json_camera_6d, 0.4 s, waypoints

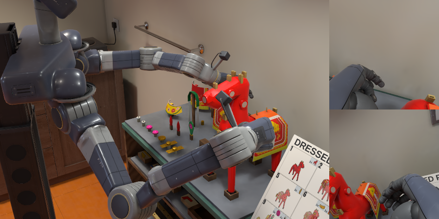R 207 51 1007, -13 9 99, 95 -26 15, 29, tips 15 25 124, 21 69 125, 4 69 125, -12 70 122, -28 72 109. L 285 -34 1369, 62 78 2, -49 41 -77, 48, tips 15 -3 125, 15 -90 126, 6 -43 73, -10 -40 65, -21 -39 59. Base. Camera 832, -4 -90 -44
{"right": {"position": [0.207, 0.051, 1.007], "rotation": [-0.271, -0.961, 0.054, 0.953, -0.260, 0.154], "gripper": 0.029, "thumb": [0.015, 0.025, 0.124], "index": [0.021, 0.069, 0.125], "middle": [0.004, 0.069, 0.125], "ring": [-0.012, 0.070, 0.122], "little": [-0.028, 0.072, 0.109]}, "left": {"position": [0.285, -0.034, 1.369], "rotation": [0.611, -0.466, -0.640, -0.493, 0.409, -0.768], "gripper": 0.048, "thumb": [0.015, -0.003, 0.125], "index": [0.015, -0.090, 0.126], "middle": [0.006, -0.043, 0.073], "ring": [-0.010, -0.040, 0.065], "little": [-0.021, -0.039, 0.059]}, "base": [0.000, 0.000, 0.000]}

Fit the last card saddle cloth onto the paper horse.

{"right": {"position": [0.207, 0.052, 1.007], "rotation": [-0.272, -0.961, 0.054, 0.953, -0.261, 0.153], "gripper": 0.029, "thumb": [0.015, 0.025, 0.124], "index": [0.021, 0.070, 0.125], "middle": [0.004, 0.069, 0.125], "ring": [-0.012, 0.070, 0.122], "little": [-0.028, 0.072, 0.109]}, "left": {"position": [0.263, -0.041, 1.436], "rotation": [0.698, -0.617, -0.365, -0.066, 0.452, -0.890], "gripper": 0.056, "thumb": [0.015, 0.002, 0.125], "index": [0.015, -0.095, 0.125], "middle": [0.006, -0.043, 0.075], "ring": [-0.010, -0.040, 0.066], "little": [-0.021, -0.039, 0.060]}, "base": [0.000, 0.000, 0.000]}
